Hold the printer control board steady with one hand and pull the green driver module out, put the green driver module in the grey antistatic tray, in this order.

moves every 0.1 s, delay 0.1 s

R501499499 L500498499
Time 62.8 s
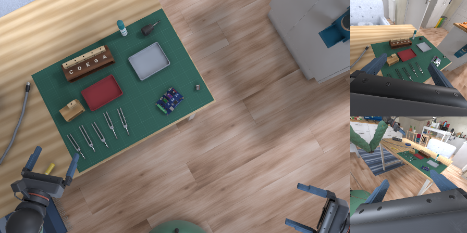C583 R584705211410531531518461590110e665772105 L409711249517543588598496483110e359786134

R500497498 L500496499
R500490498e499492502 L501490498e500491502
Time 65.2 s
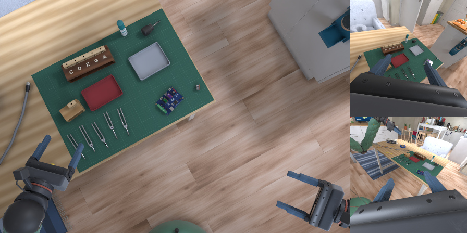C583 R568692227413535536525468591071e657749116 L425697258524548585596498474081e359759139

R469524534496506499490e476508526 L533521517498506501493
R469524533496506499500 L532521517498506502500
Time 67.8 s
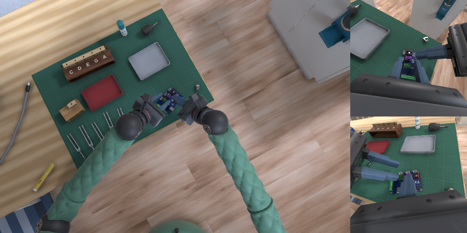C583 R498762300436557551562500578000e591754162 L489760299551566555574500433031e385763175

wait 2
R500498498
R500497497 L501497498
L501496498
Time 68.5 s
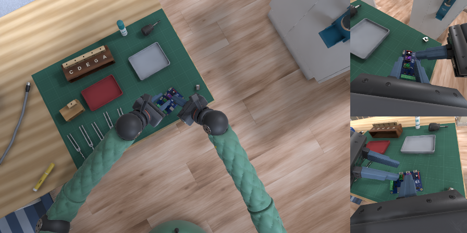C583 R498762300436557551562500578000e591754161 L489760299551566555574500433031e385763175

hold
hold
R500503500500501500500
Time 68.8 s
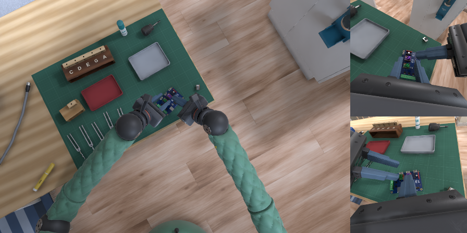C583 R498762300436557551562500578000e591754161 L489760299551566555574500433031e385763175

R499510502499501500500
R499515502
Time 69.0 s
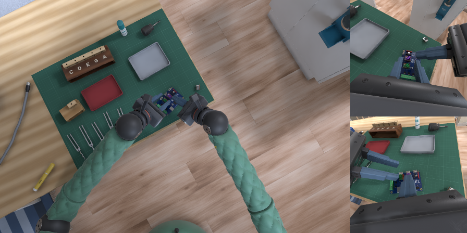C583 R498763300436557551563500578000e590754161 L489760299551566555574500433031e385763175

R499515501
R500513499
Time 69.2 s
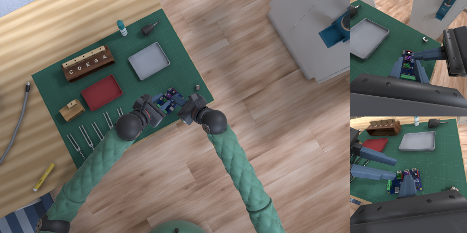C583 R497767301436558551563501578000e589755161 L489760299551566555574500433031e385763175

R501511498
R501507498
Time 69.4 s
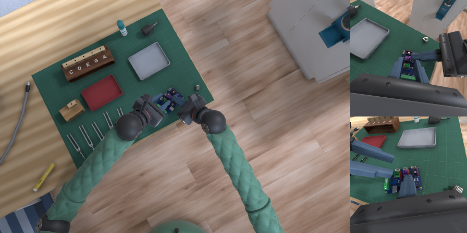C583 R497770301436557551563500578000e589756160 L489760299551566555574500433031e385763175

hold
R500507500
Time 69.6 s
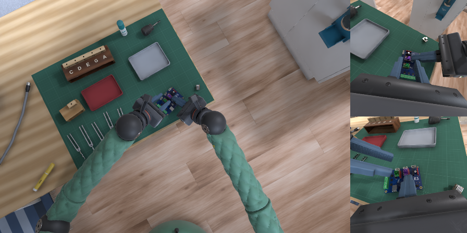C583 R497770301436556552563500578000e589756160 L489759298551566556574500433031e386763175

hold
hold
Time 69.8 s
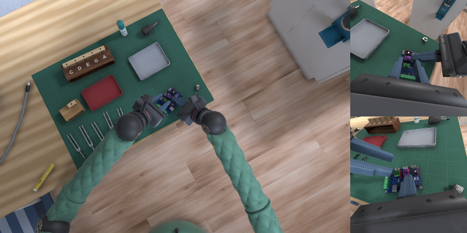C583 R497770301435556552563500578000e589756160 L489760299551566556574500433031e386763175

R501509498 L502501500
R501510498 L503507502499501501500
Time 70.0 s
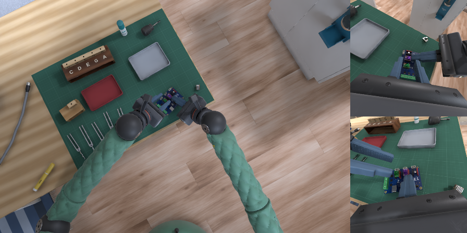C583 R497770301435556552563500578000e589756160 L489760299551566556574500433031e386763175

R501512499 L503511502
R500514499 L501513502500500500500
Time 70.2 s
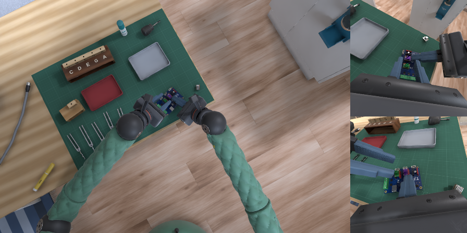C583 R497770301435556552563500578000e589756160 L490762299551567554573500432031e387763176

R500515498 L501512500
L500508499
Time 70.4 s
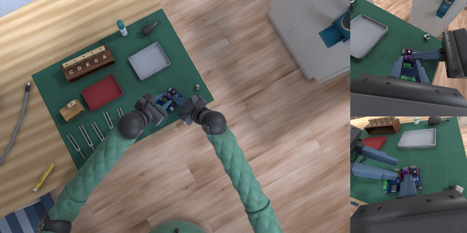C583 R497770301435555552563500578000e588756160 L490766300551567555573500432031e387764175

L500505499
hold
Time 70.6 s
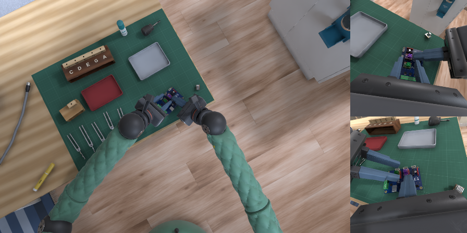C583 R497770301435555552563500578000e588756160 L490767300551567555573500432031e387765174

hold
L500498500500500500469
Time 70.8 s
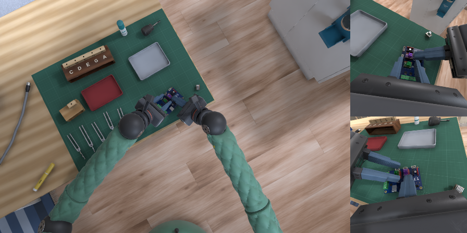C583 R497770301435555552563500578000e588756160 L490768300551567555573500432031e387765174

hold
hold
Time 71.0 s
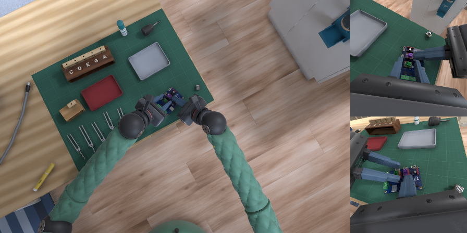C583 R497770301435555552563500578000e588756160 L490768300551567555573500432031e387765174

hold
hold
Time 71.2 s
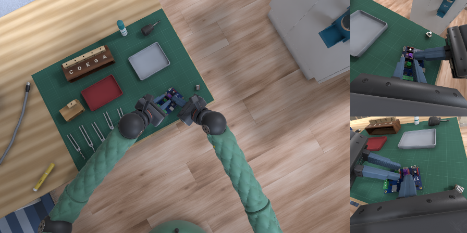C583 R497770301435555552563500578000e588756160 L490768300551567555573500432019e387765174

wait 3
L501497499
L501495499
L501493499
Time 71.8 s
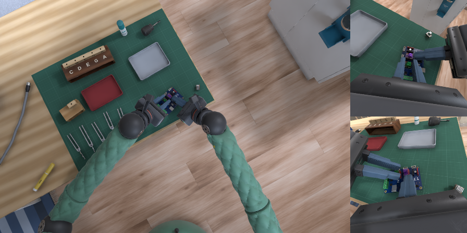C583 R497770301435555552563500578000e588756160 L490768300551567555573500432019e387765175

L500491499
L500490499
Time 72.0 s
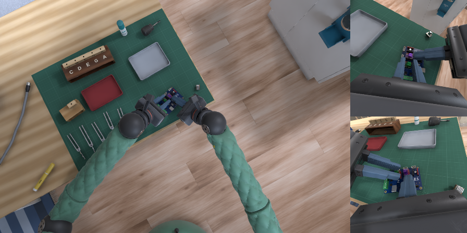C583 R497770301435555552563500578000e589756160 L490768300550567554573500432019e387764175

L500488499
R500516498 L500487499
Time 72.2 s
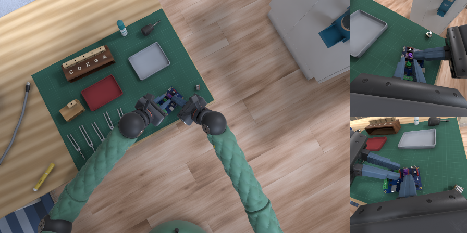C583 R497770301435555552563500578000e589756160 L490767300550568554573500432019e387764175

L500490499
L501498499
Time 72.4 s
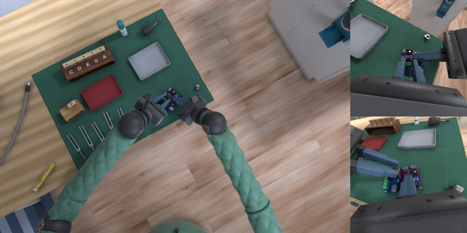C583 R497770301435555552563500578000e588756160 L490764300551567555573500432019e387763176

hold
R501516499
